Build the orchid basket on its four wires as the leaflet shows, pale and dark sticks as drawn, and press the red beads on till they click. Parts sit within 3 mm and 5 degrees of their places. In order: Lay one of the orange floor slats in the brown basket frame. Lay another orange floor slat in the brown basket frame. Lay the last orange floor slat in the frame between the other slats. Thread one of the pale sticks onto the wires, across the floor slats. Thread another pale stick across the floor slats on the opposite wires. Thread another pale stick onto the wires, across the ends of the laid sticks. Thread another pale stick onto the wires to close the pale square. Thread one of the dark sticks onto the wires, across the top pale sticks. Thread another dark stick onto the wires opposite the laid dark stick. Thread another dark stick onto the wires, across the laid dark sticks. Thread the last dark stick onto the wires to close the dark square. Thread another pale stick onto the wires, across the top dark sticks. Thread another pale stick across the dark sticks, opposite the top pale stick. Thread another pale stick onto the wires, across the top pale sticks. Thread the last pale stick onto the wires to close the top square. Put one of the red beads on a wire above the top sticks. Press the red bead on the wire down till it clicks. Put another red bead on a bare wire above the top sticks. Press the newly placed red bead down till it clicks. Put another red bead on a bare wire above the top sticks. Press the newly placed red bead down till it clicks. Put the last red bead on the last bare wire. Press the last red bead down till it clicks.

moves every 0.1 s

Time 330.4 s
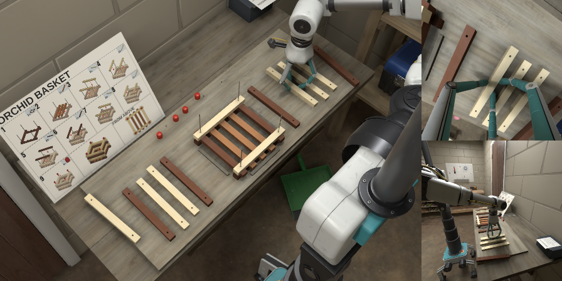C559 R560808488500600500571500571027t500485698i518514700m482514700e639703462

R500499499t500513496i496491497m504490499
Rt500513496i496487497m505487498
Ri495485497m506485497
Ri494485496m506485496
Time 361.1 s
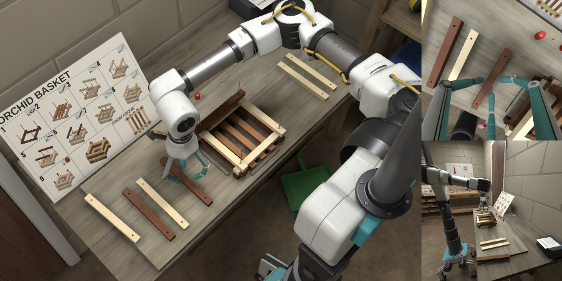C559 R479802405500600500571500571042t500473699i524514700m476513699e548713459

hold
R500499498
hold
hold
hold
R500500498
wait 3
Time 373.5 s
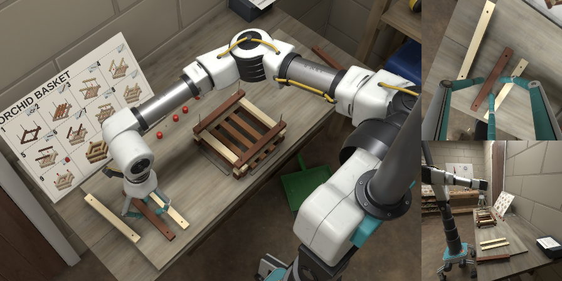C559 R455805380500600500571500571042t500473699i524514700m476514700e522715436

R502516499
R501511499
hold
hold
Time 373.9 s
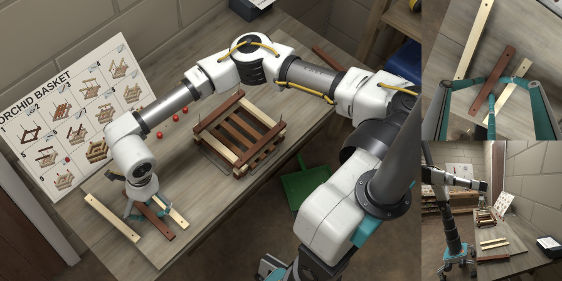C559 R455808380500600500571500571042t500473699i524514700m476514700e523718436

hold
Rt500506501i493496500m507496500
Rt500510499
Rt500511498i495497500
Rt500513497
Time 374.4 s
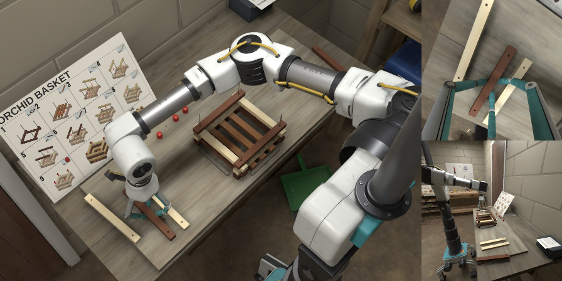C559 R455808380500600500571500571028t500482699i518511700m482512700e523718436

Rt500513496m502498499
Rt500514495i498496499m503496498
Rt500514495i497492498m503492498
Ri497488498m504488498
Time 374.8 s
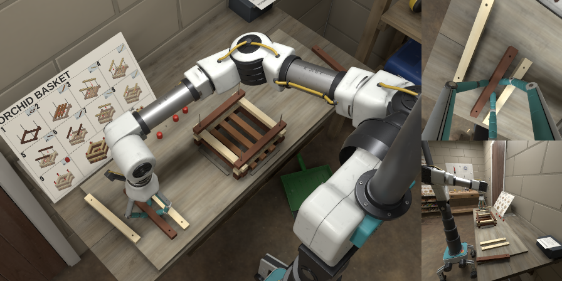C559 R455808380500600500571500571027t500486698i518514700m482514700e523718436

Ri496486497m505485497
Ri494485496m507485496
hold
hold
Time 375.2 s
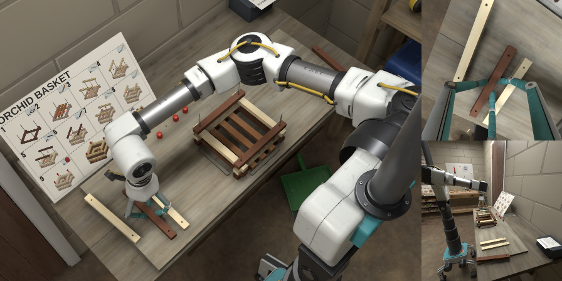C559 R455808380500600500571500571026t500484698i518511699m483511699e523718436

R500492498
R501483499
R502467501
R506454504
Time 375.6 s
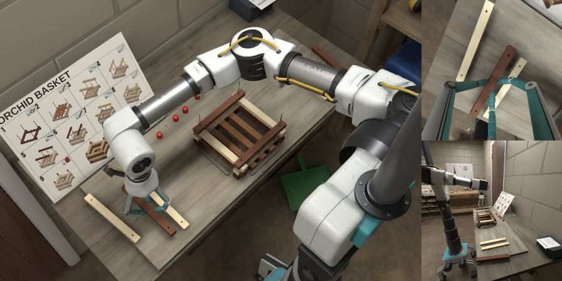C559 R456801381500600500571500571026t500483698i518511699m483511699e523715437

R513443510
R521440517
R531445527
R539454534
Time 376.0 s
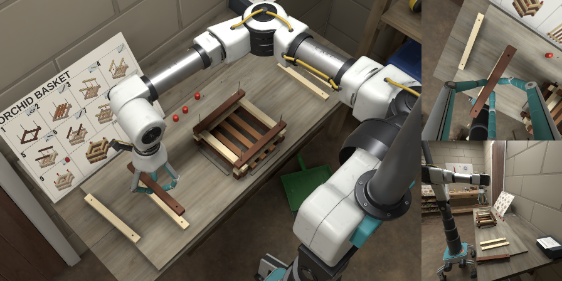C559 R464781388499600500571501571026t500483698i518511699m483511699e529704446

R546465541
R549475544
R552483546
R552489546
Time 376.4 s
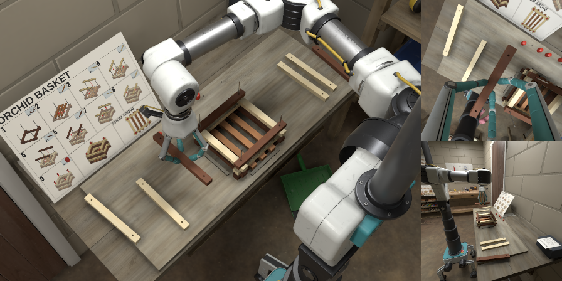C559 R482772405499600500571501571026t500483698i518511699m483511699e548698460

R553492546
R552493546
R548494542
R541495536
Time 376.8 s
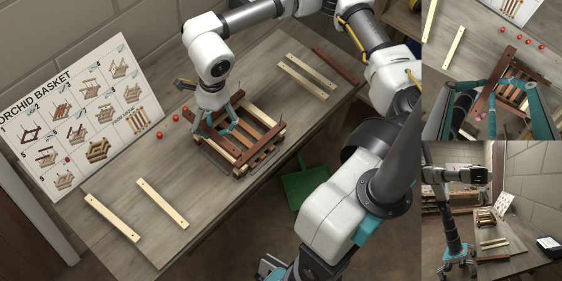C559 R500770422499600500571501571026t500483698i518511699m483511699e572697470

R529498525
R518501515
R508502506
hold
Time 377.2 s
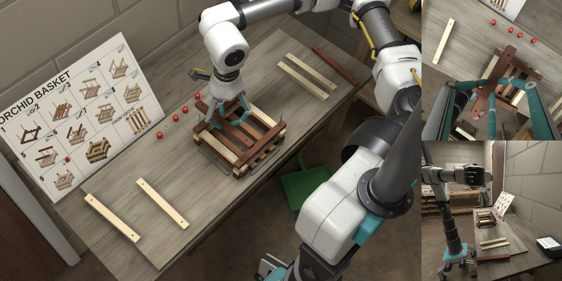C559 R506771428500600500571500571026t500483698i518511699m483511699e583697472

hold
hold
hold
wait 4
R499499497
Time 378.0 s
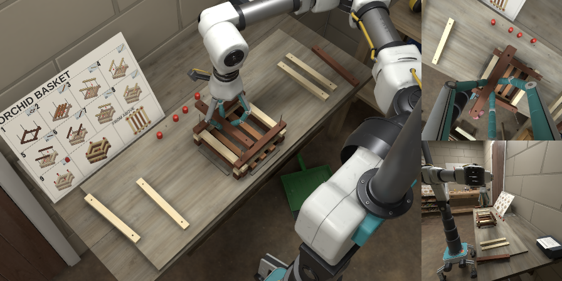C559 R506771428500600500571500571026t500483698i518511699m483511699e583697472

R497500496501500499500
R496501494502501498500e491496499
R495501493502501498500
R494500493502501498500
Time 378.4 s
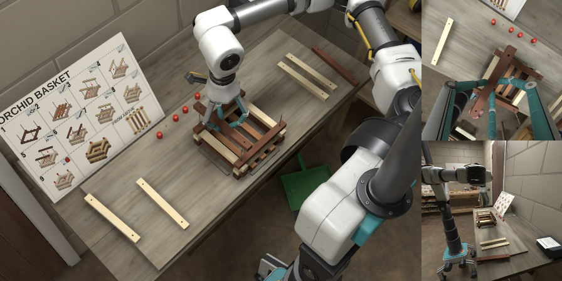C559 R505771426502600502571497570026t500483698i518511699m483511699e579696472

R495500493502501498500
R496501494502501498500
R498502496
R499503498
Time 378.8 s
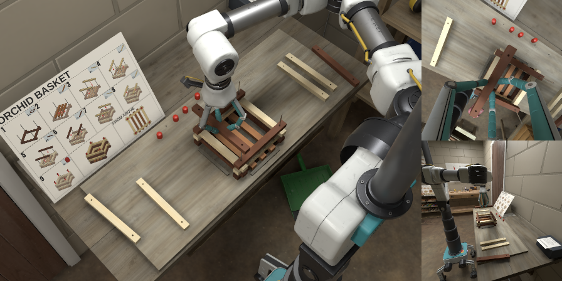C559 R504772425504600504572495569026t500483698i518511699m483511699e575696471

R500504498
R500505498
R500506498
R500506499
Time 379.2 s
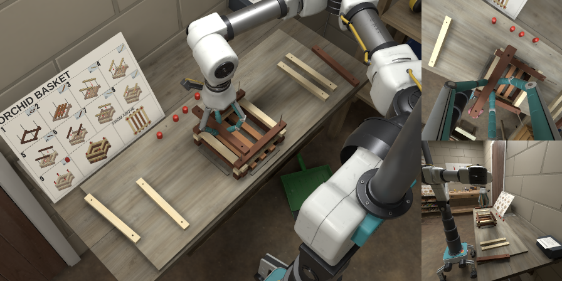C559 R504774425504600504572494569026t500483698i518511699m483511699e575697471

R500506499
R500505498
R500503498
hold
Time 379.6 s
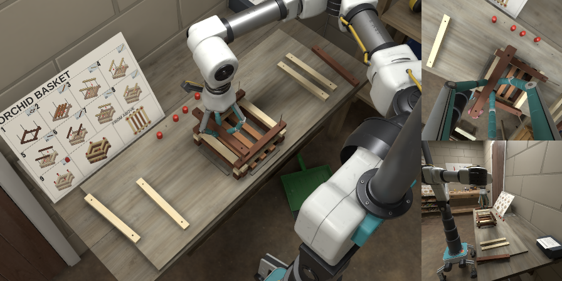C559 R504776425504600504572495569026t500483698i518511699m483511699e575698471

hold
hold
R500505498
R500512498
R500522499
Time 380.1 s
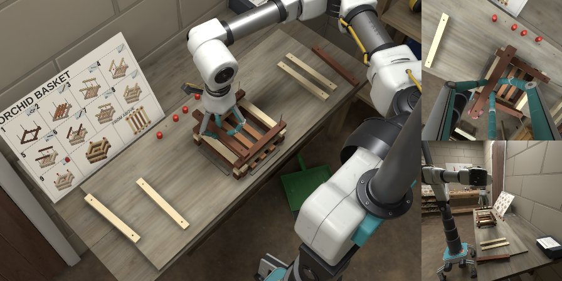C559 R504779425504600504572495569026t500483698i518511699m483511699e575699471

R500528499
R500525498
R500518498
hold
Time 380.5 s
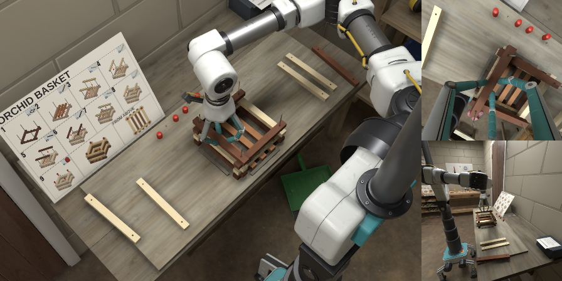C559 R504788425504600504572494569026t500483698i518511699m483511699e574704470

R500503499
hold
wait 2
Rt500508498i500499500m500499500
Rt500501500i500500501m500500501
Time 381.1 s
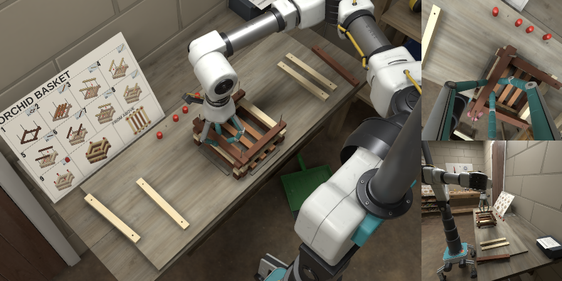C559 R504788425504600504572495569026t500483698i518511700m483512699e574704470

Rt500499500i501500500m499500500
Rt500498500i501499500
R501498499t500498499i502500499m498500499
R502497500t500498500i503501500m497501500
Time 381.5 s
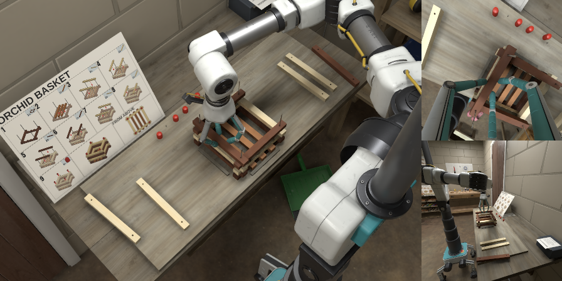C559 R504788425504600504572495569030t500480698i519512700m482513699e575704470

R503490501t500493501i505502500m495502500
R504483502m496501500
R512477510i502501500
R524476520
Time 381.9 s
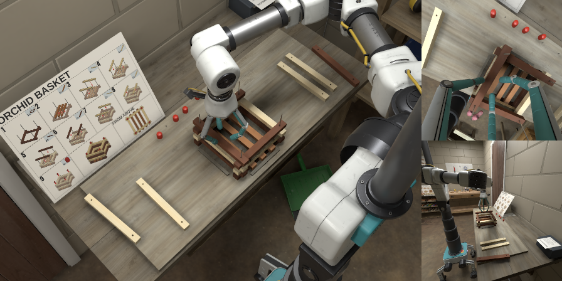C559 R506784427504600504572495569041t500474699i524514700m477514699e577702471

R540481533500501500500t500499500
R550489542500502501500e574490504
R556497548e582493499
R558502549499502500500e580496492
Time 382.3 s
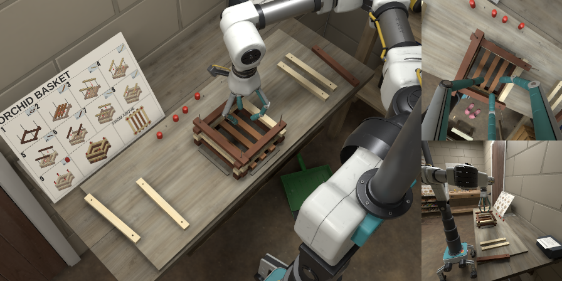C559 R519779439503600504573495568042t500473699i524514700m477514699e601698473

R557504549499502500500
R557505548
R557505548500502500500
R557505548500502500500
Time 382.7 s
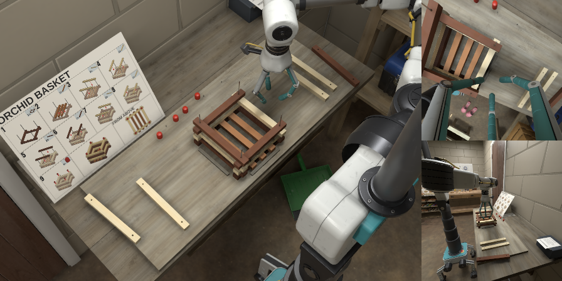C559 R542781460502600502574497567042t500473699i524514700m477514699e628698467

R556505549500502501500
R556505549500502501500
R557505549500502500500
R557505549500502500500
